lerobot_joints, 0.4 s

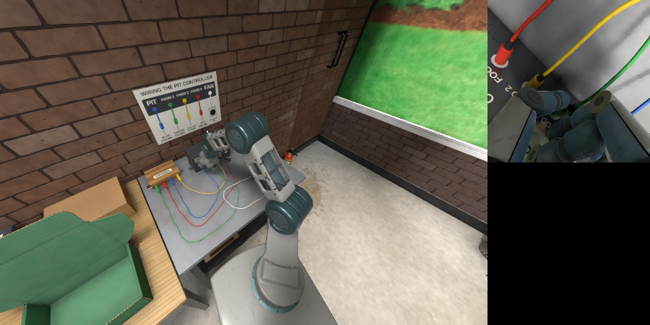R joints 36 -59 35 101 9 15 -87, 694 63 55, 48 4 -88, -26 96 -9, 6, tips 0 -12 159, -16 0 126, 0 13 160, 23 0 96. Torso joints 564. Base. Camera 15 131 738, 64 -27 -72, -39 -92 0
{"j1.pos": 35.9, "j2.pos": -59.3, "j3.pos": 35.5, "j4.pos": 101.4, "j5.pos": 9.0, "j6.pos": 15.4, "j7.pos": -87.4, "grip.pos": 4, "thumb_x.pos": 0.0, "thumb_y.pos": -11.6, "thumb_z.pos": 159.0, "index_x.pos": -16.0, "index_y.pos": 0.0, "index_z.pos": 125.6, "middle_x.pos": 0.0, "middle_y.pos": 13.1, "middle_z.pos": 159.6, "ring_x.pos": 22.8, "ring_y.pos": 0.0, "ring_z.pos": 96.1, "t1.pos": 563.8, "forward.pos": 0.0, "left.pos": 0.0, "turn_left.pos": 0.0}

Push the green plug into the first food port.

{"j1.pos": 35.5, "j2.pos": -58.8, "j3.pos": 35.2, "j4.pos": 100.4, "j5.pos": 8.6, "j6.pos": 16.4, "j7.pos": -87.9, "grip.pos": 0, "thumb_x.pos": 0.0, "thumb_y.pos": 6.4, "thumb_z.pos": 148.8, "index_x.pos": -19.0, "index_y.pos": 0.0, "index_z.pos": 121.2, "middle_x.pos": 0.0, "middle_y.pos": -0.4, "middle_z.pos": 152.8, "ring_x.pos": 23.5, "ring_y.pos": 0.0, "ring_z.pos": 98.7, "t1.pos": 564.1, "forward.pos": 0.0, "left.pos": 0.0, "turn_left.pos": 0.0}
